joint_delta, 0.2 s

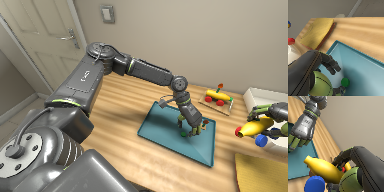R joints 81 55 -75 107 97 -47 -13, 501 -120 993, 14 23 -96, 48 84 27, 34, tips 15 21 124, 24 71 125, 6 70 125, -10 42 56, -22 41 51. L joints 96 38 -113 98 125 -46 -60, 430 77 858, 1 1 -100, 18 98 1, 34, tips 15 -22 124, 23 -71 126, 6 -72 125, -10 -41 66, -21 -39 60. Torso joints 376. Base. Camera 88 49 1348, 57 44 -69, 61 -79 0

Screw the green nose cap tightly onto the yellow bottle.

R500500500500500500500485t503529491i499486497m500486496r500500500l501500500 L472497503484496506483501t500500500i500500500m500500500r500500499l500500500 B500500500
